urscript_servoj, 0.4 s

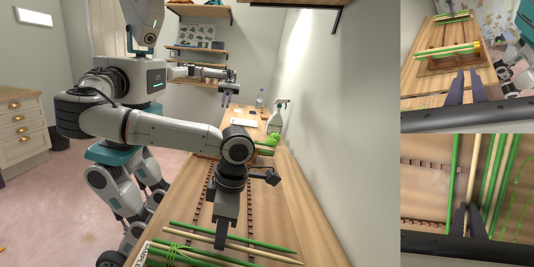R joints 88 62 -94 73 -89 84 -169, 509 -473 58, 0 0 -100, -1 -100 0, 11. L joints 104 75 -105 87 -32 81 -85, 441 282 217, -2 -82 -58, -100 3 0, 16. Torso joints 307. Base. Camera 495 -810 467, -16 91 -38, 98 20 8
servoj([1.5443, 1.0904, -1.6450, 1.2720, -1.5565, 1.4708, -2.9492]) # right
rq_move(233) # right
servoj([1.8129, 1.3042, -1.8258, 1.5200, -0.5555, 1.4128, -1.4786]) # left
rq_move(223) # left
set_torso([0.307])
set_base([0.000, 0.000, 0.0000])

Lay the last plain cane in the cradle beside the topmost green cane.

servoj([1.5885, 1.0177, -1.5950, 1.3672, -1.5172, 1.5424, -2.7816]) # right
rq_move(238) # right
servoj([1.8134, 1.3044, -1.8257, 1.5206, -0.5560, 1.4128, -1.4777]) # left
set_base([0.000, 0.000, 0.0001])
